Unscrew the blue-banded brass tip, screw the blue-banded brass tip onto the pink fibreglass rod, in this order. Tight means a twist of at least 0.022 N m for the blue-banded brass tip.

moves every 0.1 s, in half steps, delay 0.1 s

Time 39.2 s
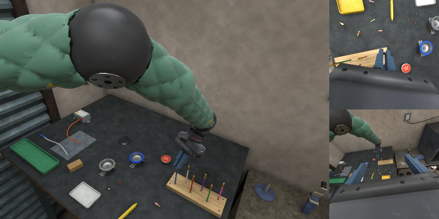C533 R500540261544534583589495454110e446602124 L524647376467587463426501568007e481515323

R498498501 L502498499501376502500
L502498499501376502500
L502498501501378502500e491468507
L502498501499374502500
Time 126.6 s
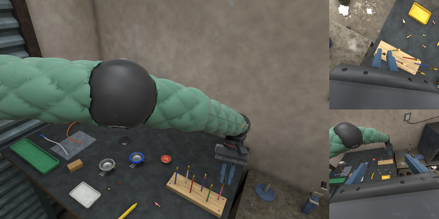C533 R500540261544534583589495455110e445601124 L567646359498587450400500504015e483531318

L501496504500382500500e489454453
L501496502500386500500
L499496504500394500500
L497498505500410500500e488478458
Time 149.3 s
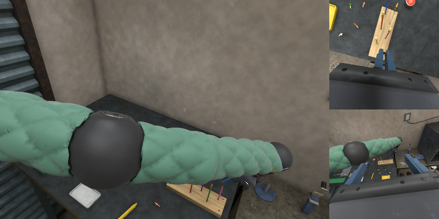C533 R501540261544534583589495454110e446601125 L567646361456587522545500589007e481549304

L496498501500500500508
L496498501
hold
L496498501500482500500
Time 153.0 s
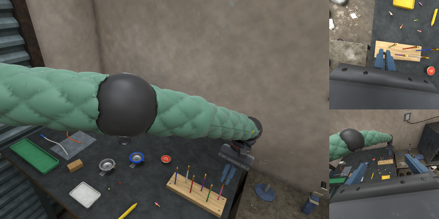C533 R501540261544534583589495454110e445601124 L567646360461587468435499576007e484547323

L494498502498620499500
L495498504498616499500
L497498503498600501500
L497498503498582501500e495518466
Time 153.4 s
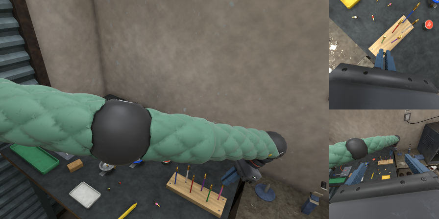C533 R500540261544534583589495454110e446601124 L566646360451587508514499599007e482551310

L497498503498554501510
L497498503498526501508
hold
L497498503498500501500
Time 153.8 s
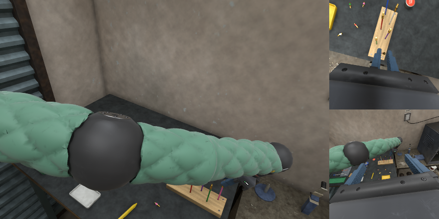C533 R500540261544534583589495455110e446601125 L566646361456587523545499589017e481550304

L496498499498482501500
L495496497500452500500
L493498498500420500500
L494498500498394501500
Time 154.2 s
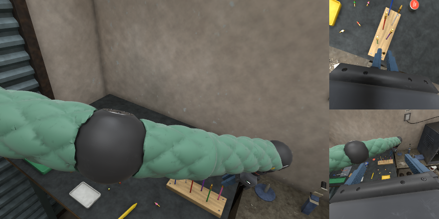C533 R500540260544534583589495454110e446601125 L567646360452587512524499597015e482551313

L496496501498384499500
L496494501498378499500
L497494497498374501500e501474549
L499494496498376501500
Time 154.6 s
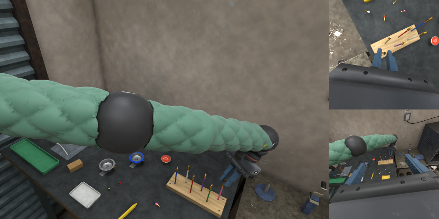C533 R501540261544534583589495455110e446602125 L566647360459587472443500582015e484545323

L501494498500378500500
L502496499500376500500
L502498499500378500500e494450471
L501496502500376500500
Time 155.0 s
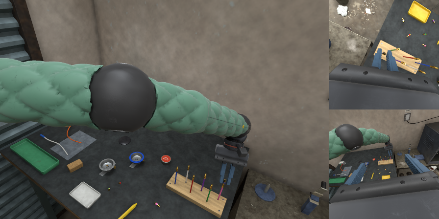C533 R500540261544534583589495455110e446602124 L567646359496587450400500507015e483531317

L499496504500382500500
L499498504500384500500
L499498504500398500500e486470452
L499498502500418500500e489466474
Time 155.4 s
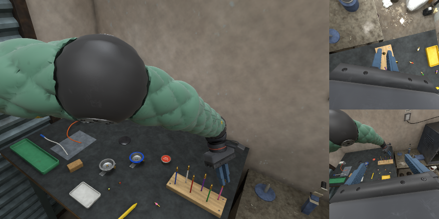C533 R500540261544534583589495455110e446602125 L568646360535586464429500430015e479520304

L497496505500446500485e494476493
L497496503500476500500
L497498503
hold
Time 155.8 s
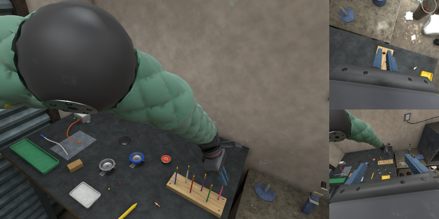C533 R500540261544534583589495455110e446602125 L568646360545586477455499411007e478515302

L498498501502500499500
hold
L498498501500518500500
L498498499500550500500
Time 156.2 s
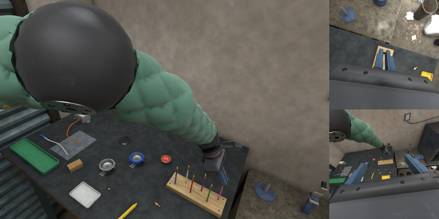C533 R500540261544534583589495454110e446602125 L568646360545587477454500411007e478515303

L498498499500582500500
L498498499499606498500e522558579
L498498499499618496500
L496498499501622496500e520596563
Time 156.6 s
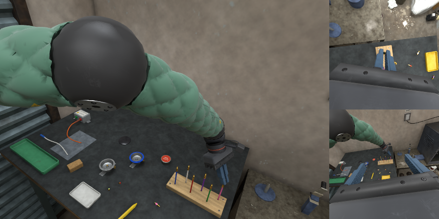C533 R501540261544534583589495454110e446602124 L567646360521587455411498455007e482523316

L496498499501620496500e515612546
L495498497499622496500
R496496501 L496498499499624496500
L494498500499624496500
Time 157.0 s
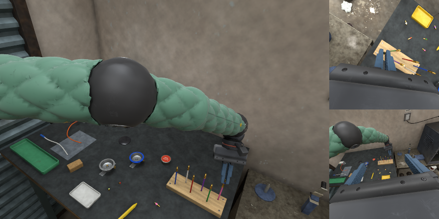C533 R501540261544534583589495455110e446602124 L567646360479586454408499540007e484540322

L494498502497624497500
L494498502498624499500
L494498502498622499500
L494500502498618499500e493540469
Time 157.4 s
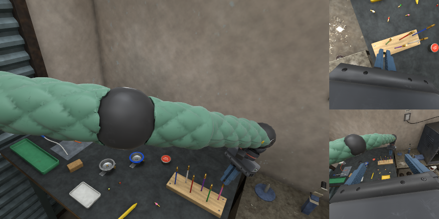C533 R501540261544534583589495454110e446602124 L567646360451587487473499596007e483551318

L494498502498602499500
L497500503498580501500
L497498503497556503500
L495498504497526503500
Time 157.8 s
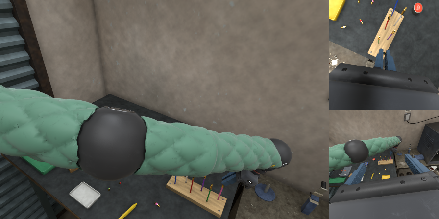C533 R500540260544534583589495455110e446601125 L567646361455587521539499592007e481550305

R498498507
hold
L495498504500502500500
hold
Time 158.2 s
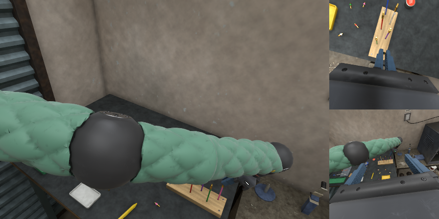C533 R501540261544534583589495454110e446602125 L567646361455587522545500589007e481550304

R496496501 L496498501
hold
L496498501500500500510
L496498501500500500508
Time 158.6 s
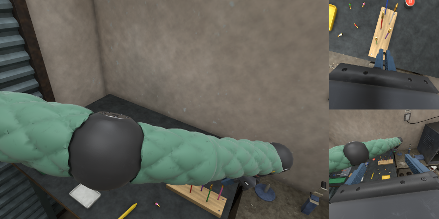C533 R500540261544534583589495455110e446602125 L567646361455587523545500589007e481550304

hold
hold
L496498501499494498500
L494498502499466498500
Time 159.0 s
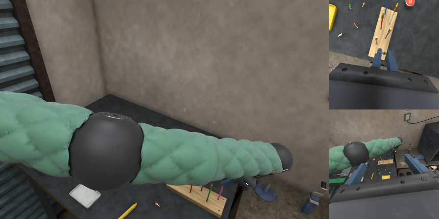C533 R501540261544534583589495455110e446602125 L567647361455587522544500590015e481550304

L494496500498434501500
L494498502498406501500
L496498501498386501500
L498494499498380501500
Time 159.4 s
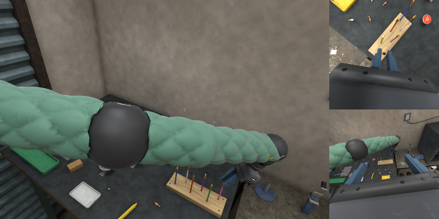C533 R501540261544534583589495454110e446602125 L566647360451587492484500599015e483551319

L497492497498376501500e504482565
L498492494499376498500e505466534
L501492496499378498500e504460513
L501496498500380500500e498458494
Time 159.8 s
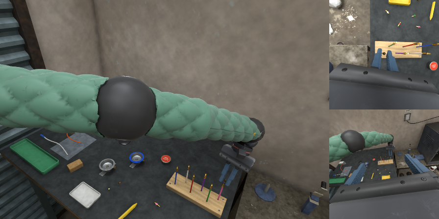C533 R500540261544534583589495455110e445601124 L567646359475587457413500550015e484540322

L502498501498376501500
L502498501500378500500
L499498504500380500500
L499496502500382500500e486458442
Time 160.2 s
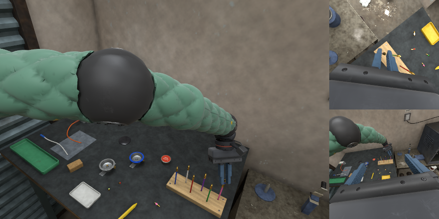C533 R501540261544534583589495455110e446601125 L568647359518587453407500463015e482526312

L497496505500392500500
L499496504500410500500e487470462
L499498502500432500485e492472486
L499498504500462500500
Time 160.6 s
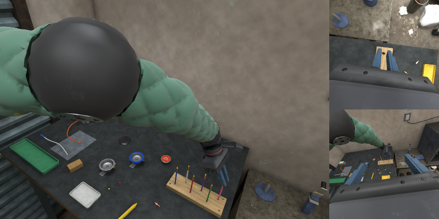C533 R500540260544534583589495455110e446602125 L568646360543586474450500414015e478516303

hold
hold
L496498501500508500500
L496500501502534499500
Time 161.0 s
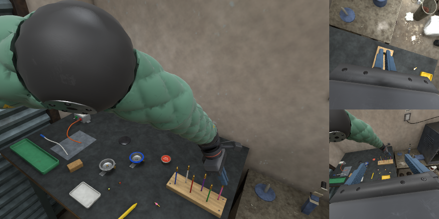C533 R501540261544534583589495454110e446602125 L568646360545586477454500411007e478515303

L496500499502568499500
L496500499500596500500e522554573
L496500499500612500500
L496500499501620498500
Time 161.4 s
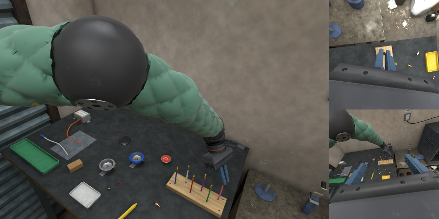C533 R501540261544534583589495454110e446602125 L567646360522586455411498454007e481521314

L494500502501624496500e517610553
L494500500501624496500
L496500501501622496500
R496496501 L494500502499624496500
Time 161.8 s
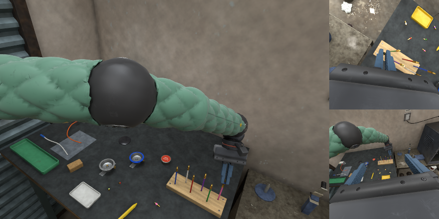C533 R501540261544534583589495454110e446602124 L567646360479586454408499539007e484538322

L495500504499626496500
L495500504499624496500
L495500504499622496500
L497500503498616499500
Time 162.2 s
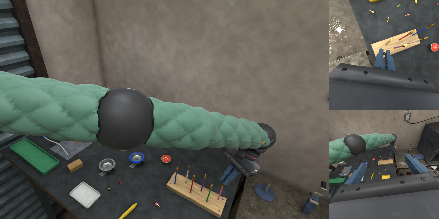C533 R500540260544534583589495454110e446602124 L566646360452587487473499596007e483550320

L497500503498612501500e491536461
L497500503498592501500
L499500502498572501510
R497498505 L499500502498540501508
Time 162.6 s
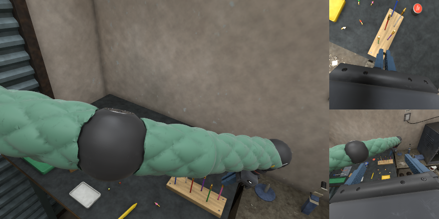C533 R500540260544534583589495455110e446602125 L566646361454586520539499592015e481551306

R498496507
hold
L494496502498494501500
L494494500500468500500
